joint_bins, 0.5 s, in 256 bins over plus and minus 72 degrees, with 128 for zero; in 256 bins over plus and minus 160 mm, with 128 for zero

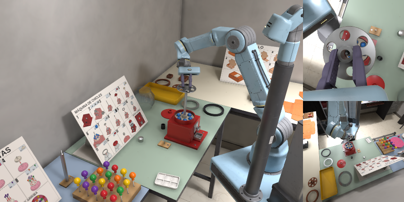R joints -22 28 -3 89 -12 117 -4, 439 230 303, -61 25 -75, 37 93 1, 24. Torso joints 510. Base. Camera -616 843 918, 80 -33 -50, -38 -92 0

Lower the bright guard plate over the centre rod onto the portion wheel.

127 133 126 136 137 112 130 0 128 128 128 128
